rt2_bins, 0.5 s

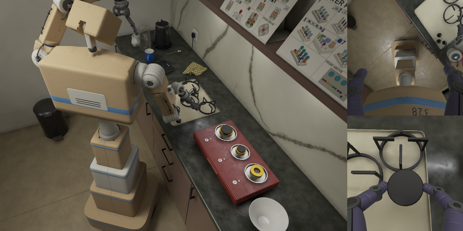R 400 -453 83, 33 -46 -82, -81 -58 0, 56, tips 0 -36 146, 0 36 146. L 347 -14 598, 0 0 -100, 0 -100 0, 126, tips 0 75 146, 0 -74 147. Base. Camera -925 -585 1333, 68 14 -72, 23 -97 3

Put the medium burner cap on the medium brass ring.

0 93 79 182 129 127 102 172 128 128 128 128 128 128 128 128 128 128 128 128 0 128 128 128 128 128 128 128 128 128
